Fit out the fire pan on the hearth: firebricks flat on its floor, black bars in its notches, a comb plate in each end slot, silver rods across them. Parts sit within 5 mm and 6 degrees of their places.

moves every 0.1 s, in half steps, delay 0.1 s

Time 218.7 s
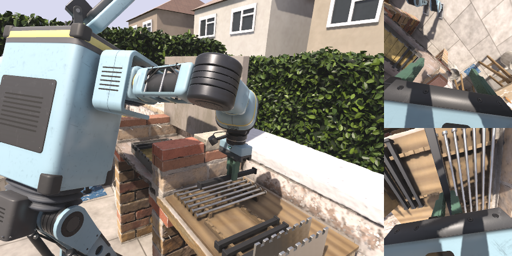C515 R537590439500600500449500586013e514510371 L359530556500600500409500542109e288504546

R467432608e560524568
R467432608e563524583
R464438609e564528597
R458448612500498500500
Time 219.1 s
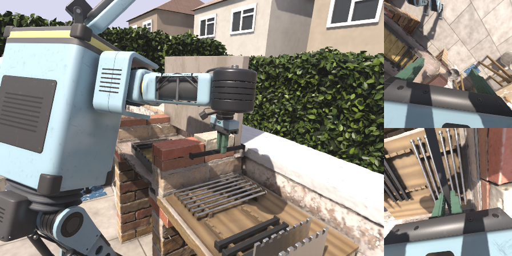C515 R530576463500600500449500586013e527516388 L359530556500600500409500542109e288504546

R451460615
R444472616500500500500
R440484615
R435494615
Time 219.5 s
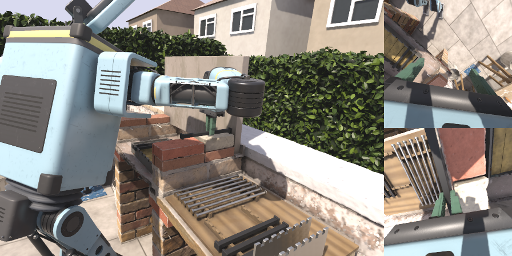C515 R520569485500600500449500586013e536520409 L359530556500600500409500542109e288504546

R430506612e507518638
R428518608e493516635
R426530603e483520629
R423542596500500500500e472526620
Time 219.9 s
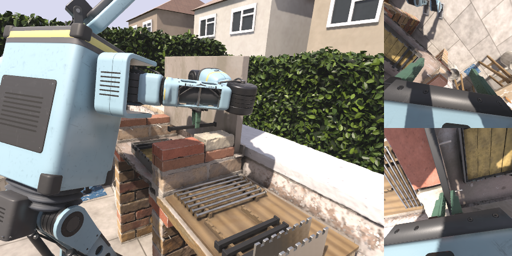C515 R503571512500600500449500586013e537526446 L359530556500600500409500542109e288504546

R421556591e463532611
R422562586e457534602
R422572582e451538596
R423570580e443538590
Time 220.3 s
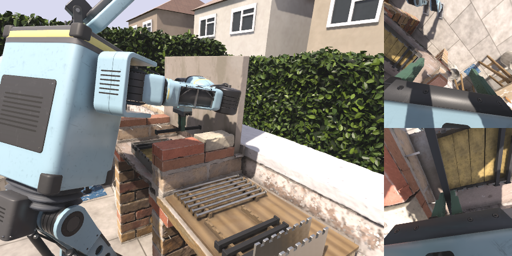C515 R488582529500600500449500586013e530531464 L359530556500600500409500542109e288504546

R425570581e435538583
R426570579e429536579
R430566573e427534569
R441558561e434528554
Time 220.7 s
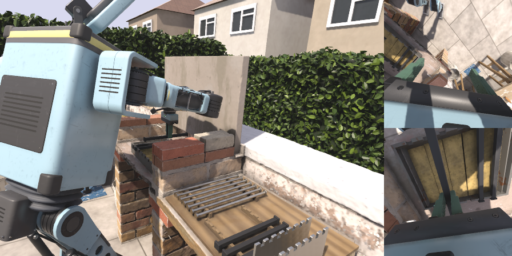C515 R469599548500600500449501586013e512541487 L359530556500600500409500542109e288504546

R462550541e453522533
R483542520e475518515
R497528505
R502516501
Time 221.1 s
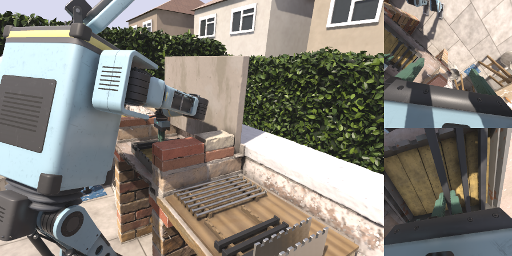C515 R462608556500600500449500586013e505544492 L359530556500600500409500542109e288504546

R502508501
hold
hold
hold
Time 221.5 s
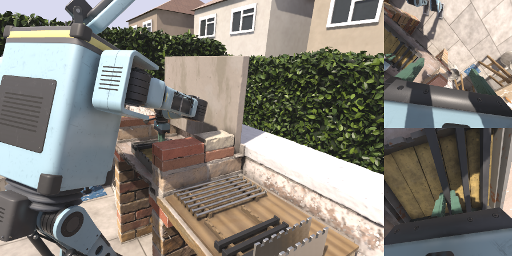C515 R462611556500600500449500586013e504546492 L359530556500600500409500542109e288504546

hold
R501500498
R500506500
R500510500
R498510499
R498508499
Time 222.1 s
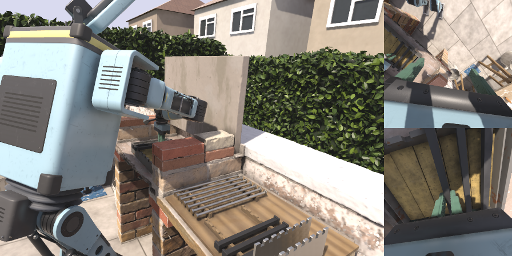C515 R462613556500600500449500586013e504546492 L359530556500600500409500542109e288504546

R500508500
R500510500
R500510500
R500508500
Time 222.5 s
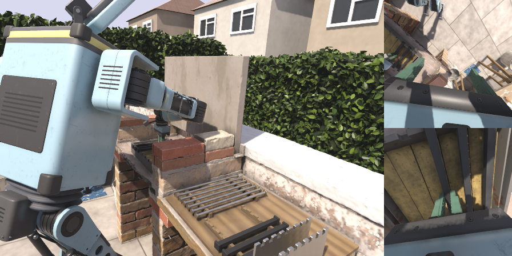C515 R462615556500600500449500586013e503548491 L359530556500600500409500542109e288504546

R500504500
hold
hold
R500502500500500500512
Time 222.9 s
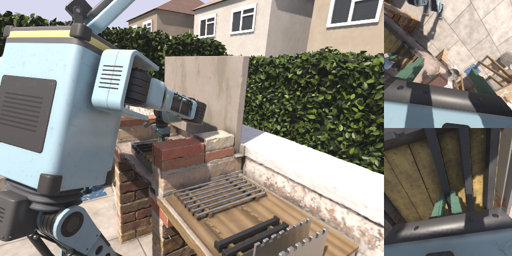C515 R462616556500600500449500586013e503548491 L359530556500600500409500542109e288504546

hold
hold
R500500500
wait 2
R500478500
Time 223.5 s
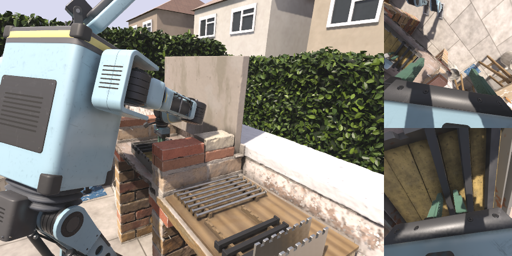C515 R462617556500600500449500586025e503548491 L359530556500600500409500542109e288504546

R502452497
R513424486
R526408471e544454480
R550412450e564452458
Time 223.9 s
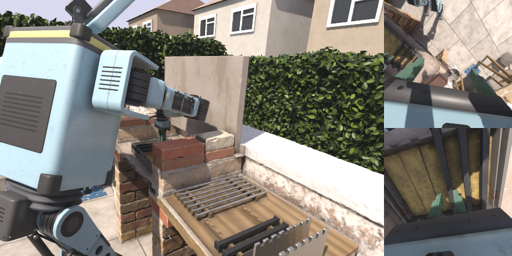C515 R464605554500600500449500586025e506545490 L359530556500600500409500542109e288504546

R569426429e575460435
R578434418
R579436416
R579438416
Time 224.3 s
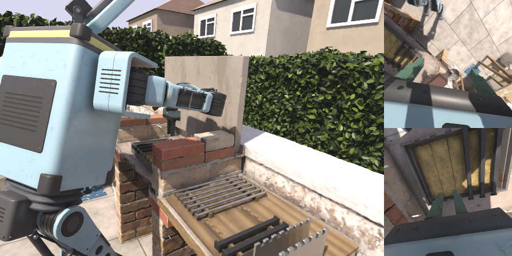C515 R480587537500600501449499586025e525534473 L359530556500600500409500542109e288504546

R579440416
R578442414497498501500
R579448409e541464394
R577458404e532466386
